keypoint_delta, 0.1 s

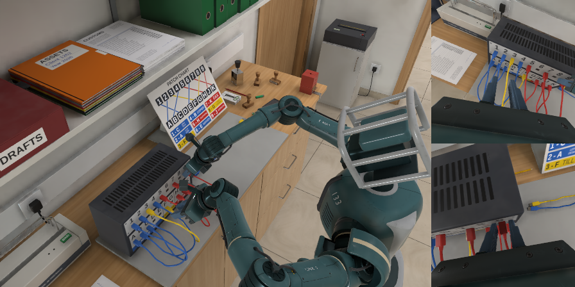R -105 987 960, -45 85 28, 54 0 84, 25. L -118 899 707, -67 70 25, 35 0 94, 25. Base. Camera 1150, 0 66 75, 100 0 0

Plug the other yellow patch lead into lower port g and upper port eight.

R502495499498499501498499501 L501500502497500497499500496 B500500500
